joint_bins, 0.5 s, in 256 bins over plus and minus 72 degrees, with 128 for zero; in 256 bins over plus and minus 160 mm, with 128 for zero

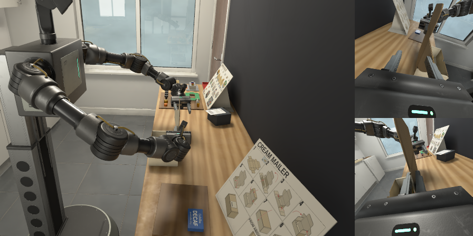R joints 65 29 -91 66 -3 52 -119, 618 -47 175, -1 100 -5, 100 1 0, 10. L joints 73 40 -102 67 0 51 -113, 650 169 175, 13 -96 -24, -99 -13 0, 61. Torso joints 792. Base. Camera 581 -1184 746, 3 91 -41, 100 -1 4

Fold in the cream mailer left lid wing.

128 128 128 128 128 128 128 12 122 123 131 134 132 127 127 143 128 128 128 128
